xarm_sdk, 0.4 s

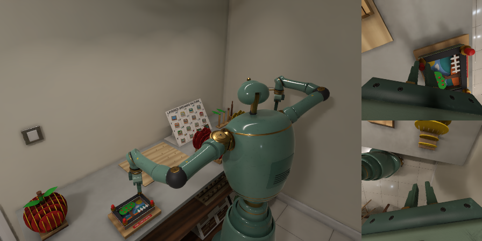R 315 -512 289, 0 0 -100, 61 -79 0, 18. L 268 633 92, -1 -1 -100, -95 31 0, 16. Base. Camera -654 886 952, 78 -45 -44, -51 -86 -2
right.set_servo_cartesian([315.3, -511.9, 289.2, -179.9, -0.2, 37.5])
right.set_gripper_position(142)
left.set_servo_cartesian([267.8, 633.2, 91.9, 179.8, -0.4, -108.1])
left.set_gripper_position(120)
base.move(0.0, 0.0, 0.0)

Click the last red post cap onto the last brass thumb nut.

right.set_servo_cartesian([315.3, -512.0, 289.1, -179.9, -0.2, 37.5])
left.set_servo_cartesian([267.6, 632.5, 82.2, 179.9, -0.4, -108.1])
left.set_gripper_position(3)
